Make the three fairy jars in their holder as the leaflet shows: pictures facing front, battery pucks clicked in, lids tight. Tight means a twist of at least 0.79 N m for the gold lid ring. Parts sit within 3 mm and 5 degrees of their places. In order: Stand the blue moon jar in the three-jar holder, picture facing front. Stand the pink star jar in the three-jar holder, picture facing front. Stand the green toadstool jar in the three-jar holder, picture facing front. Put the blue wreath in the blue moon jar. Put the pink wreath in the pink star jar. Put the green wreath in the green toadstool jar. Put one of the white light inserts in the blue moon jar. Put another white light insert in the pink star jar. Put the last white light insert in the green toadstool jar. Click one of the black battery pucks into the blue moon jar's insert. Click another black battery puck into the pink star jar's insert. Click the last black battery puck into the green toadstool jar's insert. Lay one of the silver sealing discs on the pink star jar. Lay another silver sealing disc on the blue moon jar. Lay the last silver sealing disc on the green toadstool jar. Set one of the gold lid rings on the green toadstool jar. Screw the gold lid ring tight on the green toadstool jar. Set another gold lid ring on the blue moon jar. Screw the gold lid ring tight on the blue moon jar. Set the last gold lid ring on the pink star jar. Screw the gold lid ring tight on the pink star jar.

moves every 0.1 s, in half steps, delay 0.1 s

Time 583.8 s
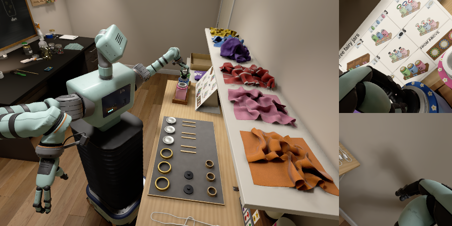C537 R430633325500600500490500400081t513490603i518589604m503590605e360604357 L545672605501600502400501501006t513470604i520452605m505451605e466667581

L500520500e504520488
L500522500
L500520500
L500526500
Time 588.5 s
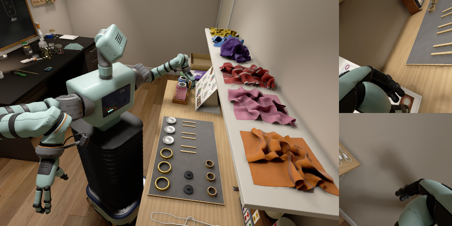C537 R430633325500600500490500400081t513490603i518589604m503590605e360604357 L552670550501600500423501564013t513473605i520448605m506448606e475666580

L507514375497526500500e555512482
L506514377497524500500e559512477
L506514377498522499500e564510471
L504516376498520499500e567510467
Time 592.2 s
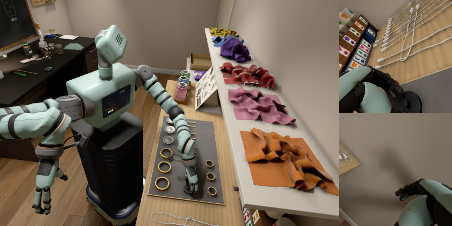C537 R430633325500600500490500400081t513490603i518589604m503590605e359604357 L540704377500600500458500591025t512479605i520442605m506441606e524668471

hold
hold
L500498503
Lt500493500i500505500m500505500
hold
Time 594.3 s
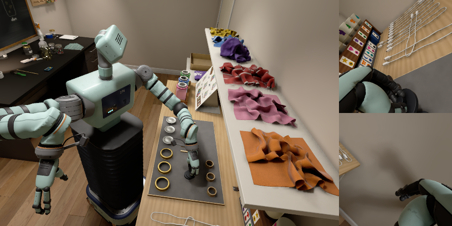C537 R430633325500600500490500400081t513490603i518589604m503590605e359604357 L542692394500600499463501593006t512470604i521451605m505451605e532669487

L518460619502504501500
L517462620
L516464622502502501500
L516466622
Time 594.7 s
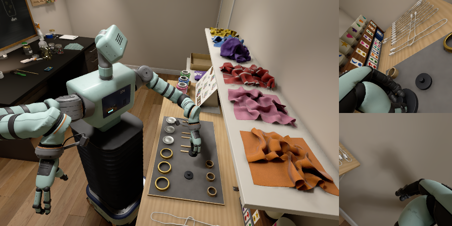C537 R430633325500600500490500400081t513490603i518589604m503590605e359604357 L546683419500600500466501594006t512470604i521451605m505451605e538667510

L516470622
L513472622e482472613
L510472623502498501500e470470612
L510474623502496501500e459464613
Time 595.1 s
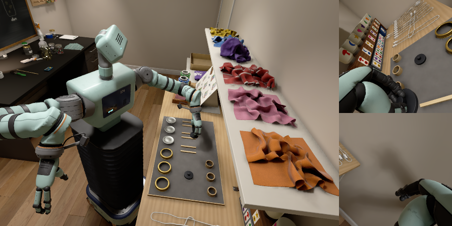C537 R430633325500600500490500400081t513490603i518589604m503590605e359604357 L550677446500600500466501594006t512470604i521451605m505451605e536661535

L509474624502494501500e448462607
L506476625502492501500e437468603
L504478623502490501500e427478593
L502478624503488500500e421492578
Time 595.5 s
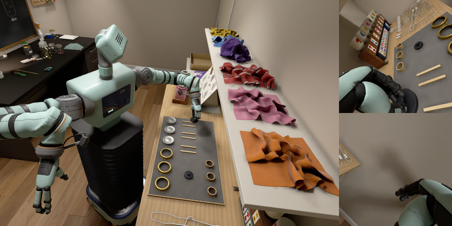C537 R430633325500600500490500400081t513490603i518589604m503590605e359604357 L552671473500600499462501592006t512470604i521451605m505451605e524655560

L499478624503486500500e417504567
L496480624502484501500e414512557
L493482625502480501500e412516547
L490484625503478500500e413514539
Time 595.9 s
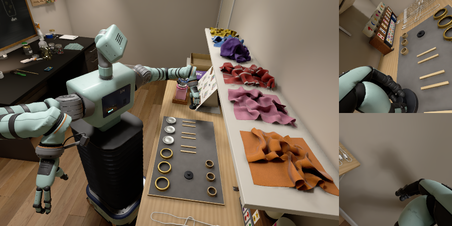C537 R430633325500600500490500400081t513490603i518589604m503590605e359604357 L551667499500600499453501588006t512470604i521451605m505451605e505656575

L488486625503476500500e414512531
L485490626502474501500e417510524
L483492624502472501500e418508520
L480494625502470501500e423506513
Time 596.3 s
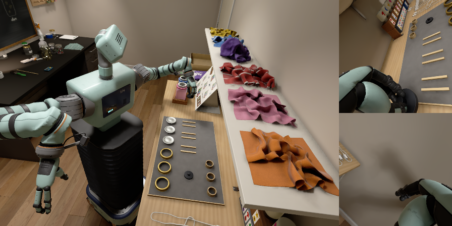C537 R430633325500600500490500400081t513490603i518589604m503590605e360604357 L549665527500600499438501578006t512470604i521451605m505451605e486660581

L480498625502468501500e427506509
L479504624503468500500e432508502
L477510622503468500500e438512497
L477516617502468501500e449516493
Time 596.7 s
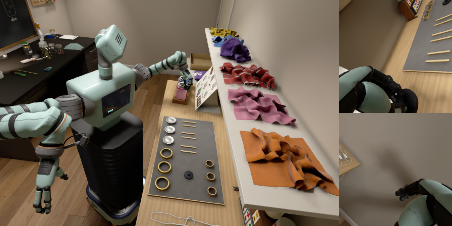C537 R430633325500600500490500400081t513490603i518589604m503590605e360604357 L545665554500600499422500562006t512470604i521451605m505451605e470662583

L479518598502472501500
L485514570502480501500
L492508542502486501500
L496502518
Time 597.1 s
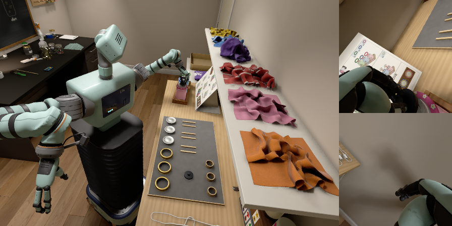C537 R430633325500600500490500400081t513490603i518589604m503590605e360604357 L541669574500600500411500546006t512470604i521451605m505451605e461665582

L496498505501498498500
hold
Li498507498
L501502498
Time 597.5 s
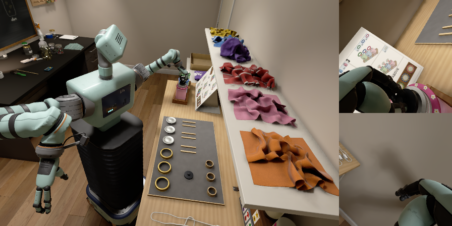C537 R430633325500600500490500400081t513490603i518589604m503590605e360604357 L540669577500600500410500543006t512470604i521451605m505451605e460665581

L501510498
L500518497
L498520499
L497520500
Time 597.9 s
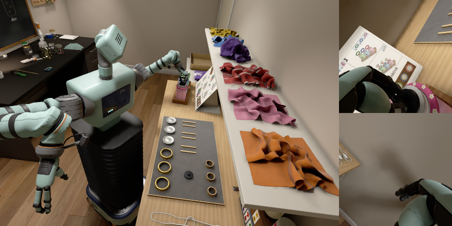C537 R430633325500600500490500400081t513490603i518589604m503590605e360604357 L540672576500600500410500543006t512470604i520451606m505451605e460667580

L497520500e501522486
L499520502
L499520502
L499524502
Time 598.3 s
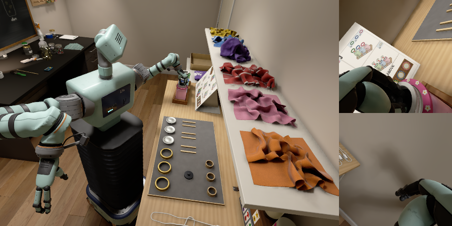C537 R430633325500600500490500400081t513490603i518589604m503590605e360604357 L540676576501600500410501543006t512470604i520451605m505452605e460671577

L500532503
L502536504
L502536504
hold
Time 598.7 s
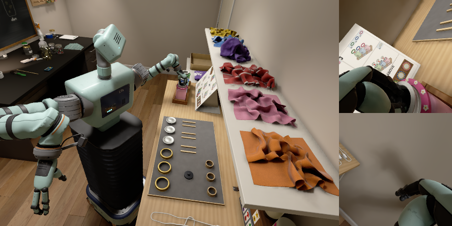C537 R429634325500600500490500400081t513490603i518589604m503590605e360603357 L540677576503600500410503543005t512469604i520451605m505452605e460673576

hold
hold
hold
hold
hold
